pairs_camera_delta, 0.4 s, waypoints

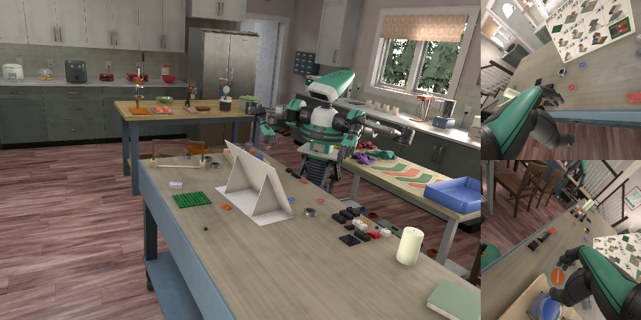R 174 -83 2098, -9 94 33, 57 32 -76, 44, tips 16 18 124, 24 77 126, 7 76 125, -10 43 56, -22 42 51. L 546 -6 1825, -8 93 35, 54 -25 80, 65, tips 15 -7 124, 24 -86 126, 6 -87 125, -10 -41 66, -21 -39 60. Base. Camera 770, 8 -94 -34

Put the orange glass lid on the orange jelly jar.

R: position x=-64 y=-22 z=+77 rotation rx=+1.3 ry=-9.5 rz=-3.5 grip=-15 thumb thumb_x=+2 thumb_y=+23 thumb_z=-5 index index_x=-1 index_y=-14 index_z=-3 middle middle_x=+0 middle_y=-10 middle_z=-2 ring ring_x=+0 ring_y=+0 ring_z=+0 little little_x=+0 little_y=+0 little_z=+0 | L: position x=+0 y=+0 z=+0 rotation rx=-0.1 ry=+0.0 rz=+0.0 grip=+1 thumb thumb_x=+0 thumb_y=+0 thumb_z=-1 index index_x=+0 index_y=+0 index_z=+0 middle middle_x=+0 middle_y=+0 middle_z=+0 little little_x=+0 little_y=+0 little_z=-1 | base forward=+0 left=+0 turn_left=+0.0
